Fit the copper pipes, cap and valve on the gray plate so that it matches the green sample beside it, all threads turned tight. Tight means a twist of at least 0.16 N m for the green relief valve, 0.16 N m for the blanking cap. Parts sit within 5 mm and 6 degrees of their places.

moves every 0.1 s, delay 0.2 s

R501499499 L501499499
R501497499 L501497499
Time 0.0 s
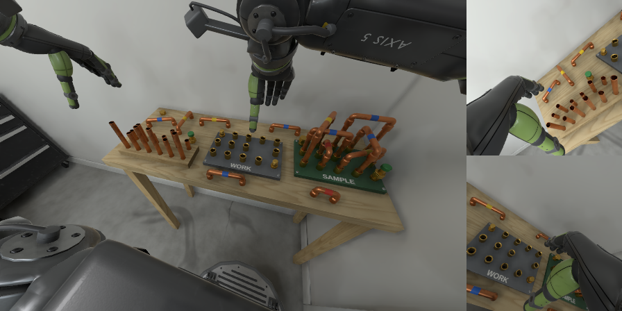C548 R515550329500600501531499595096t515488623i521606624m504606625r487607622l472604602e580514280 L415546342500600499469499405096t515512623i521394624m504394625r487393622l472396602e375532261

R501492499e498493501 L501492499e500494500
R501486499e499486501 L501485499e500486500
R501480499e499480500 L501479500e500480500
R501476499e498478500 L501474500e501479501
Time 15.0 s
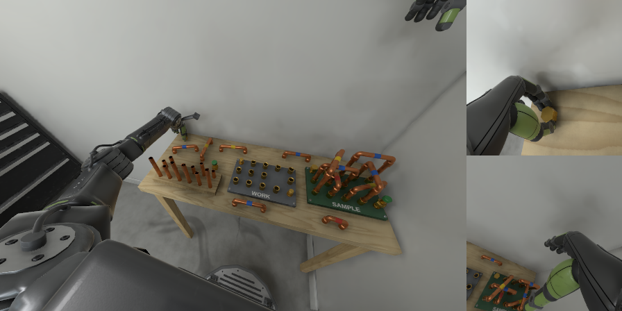C548 R584509339500600500534500594096t515488623i521606624m504606625r487607622l472604602e600506260 L432641410500600500528500404023t515475625i524437626m506436625r490460566l479461560e415584313

Lt502481494i499508497m499509496r500500497l501500497
Li499509497m500510497r500500497l501500497
Lt501483495i498510497r500500497
Lm500508497r500500497l500500498
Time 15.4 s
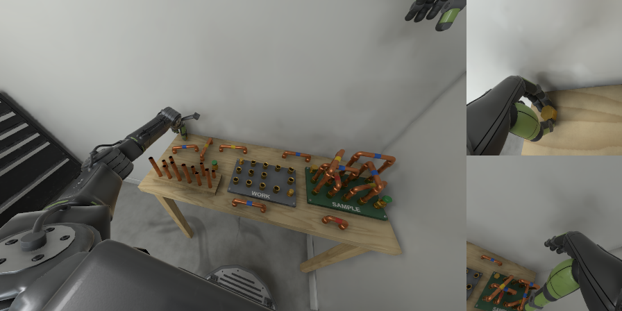C548 R584509339500600500534500594096t515488623i521606624m504606625r487607622l472604602e600506260 L432641410500600500528500404019t515471624i524436626m505437625r490460563l479461557e415584313

L501497498r500500497l500500498
L503489496
L508480493t502483495r500499497l500499498e494492501
L520475486500502500500
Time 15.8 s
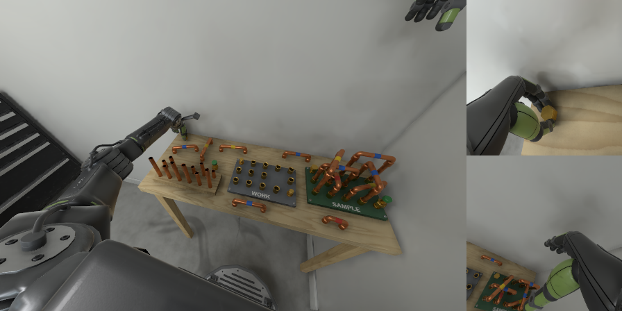C548 R584509339500600500534500594096t515488623i521606624m504606625r487607622l472604602e600506260 L433640410500600500528500404019t515471624i524436625m506438625r490460559l479461554e415584313

L531476479500503500500
L538480474500504500500r499499499l500499499
L542482473500504500500
L543485473499504500500
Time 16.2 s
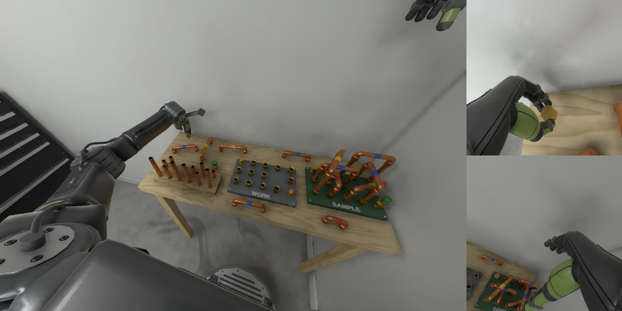C548 R584509339500600500534500594096t515488623i521606624m504606625r487607622l472604602e600506260 L443631403500600500525500403019t515471624i524436625m506438625r490459557l479460552e411582312

L544488473499505500500i498510497r500499499l500499499
L544490472500505500500e510502505
L544491472500505500500e512502506
L544491473499505500500e516504507
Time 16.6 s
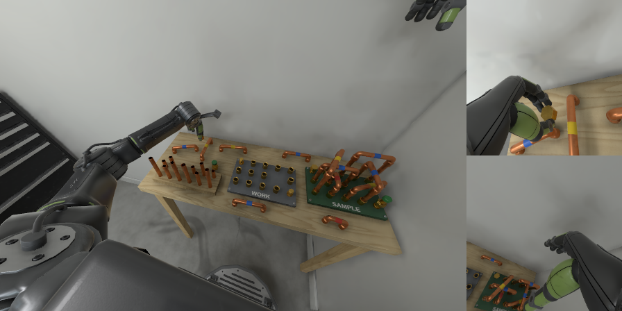C548 R584509339500600500534500594096t515488623i521606624m504606625r487607622l472604602e600506260 L461625392500600500518500402019t515471624i524436625m506438625r490458556l478458551e411583312

L544492473499504500500e520505508
L544494473500504500500e522506507
L545496473500505500500e524507507
L545499473500505500500e527507507
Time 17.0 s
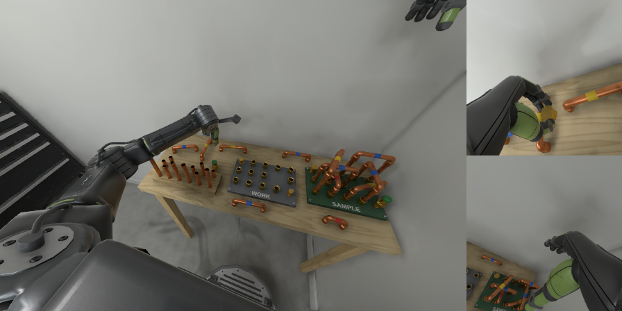C548 R584509339500600500534500594096t515488623i521606624m504606625r487607622l472604602e600506260 L483622379500600500511500401019t515471624i524436625m506438625r490458556l478458551e420585316

L544500474500504500500
L540503476499504500500
L535507479499504500500
L524511486
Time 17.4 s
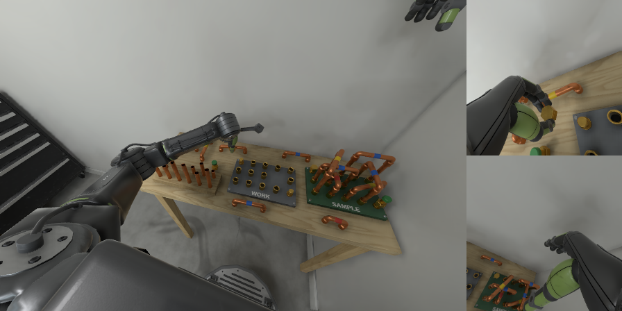C548 R584509339500600500534500594096t515488623i521606624m504606625r487607622l472604602e600506260 L502623368499600500504500400019t515471624i524436625m506438625r490458556l478458551e431589318

L512512493500501499500
L504508497
hold
L499499499
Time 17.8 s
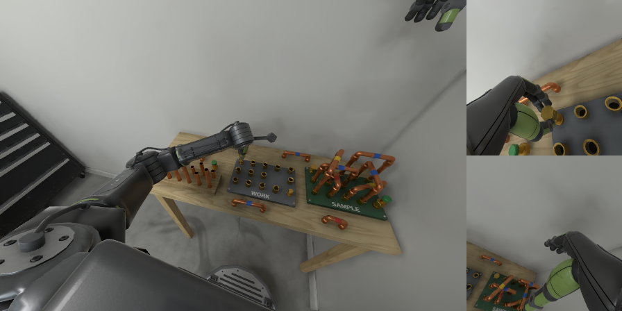C548 R584509339500600500534500594096t515488623i521606624m504606625r487607622l472604602e600506260 L509627365500600499502499400019t515471624i524436625m506438625r490458556l478458551e436591318

hold
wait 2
L499499500
L498499500
hold
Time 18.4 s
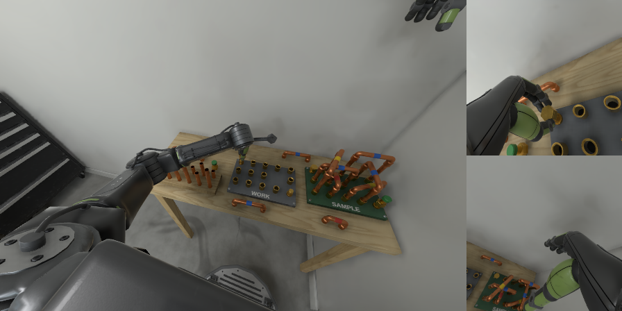C548 R584509339500600500534500594096t515488623i521606624m504606625r487607622l472604602e600506260 L509628364500600499502499400019t515471624i524436625m506438625r490458556l478458551e436592318

hold
Li498511496r500499500
hold
L499499499501500501500
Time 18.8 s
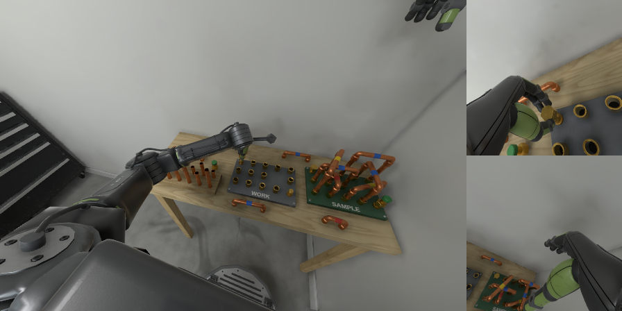C548 R584509339500600500534500594096t515488623i521606624m504606625r487607622l472604602e600506260 L509628365500600499502499400019t515471624i524436625m506438625r490458556l478458551e436592317

L498500498
L498501497500501501500
L499503498
L500504499
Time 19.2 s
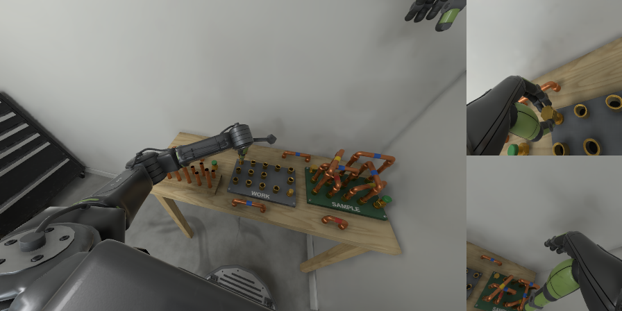C548 R584509339500600500534500594096t515488623i521606624m504606625r487607622l472604602e600506260 L508628364499600500502500400019t515471624i524437625m506438625r490457556l478458551e436592317

L500504499
L500504499
L500504499
L499502499
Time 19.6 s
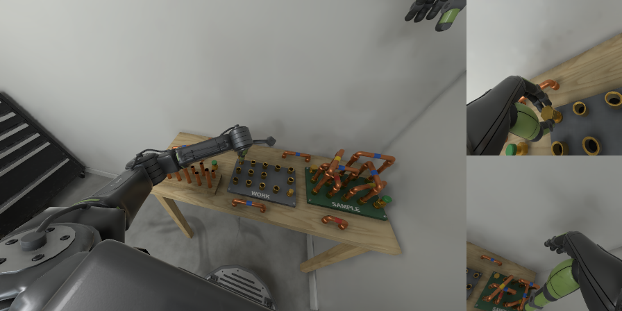C548 R584509339500600500534500594096t515488623i521606624m504606625r487607622l472604602e600506260 L508630364499600500501500400019t515471624i524437625m506438625r490457556l478458551e436593317

L500500499
Lm501506498
hold
hold
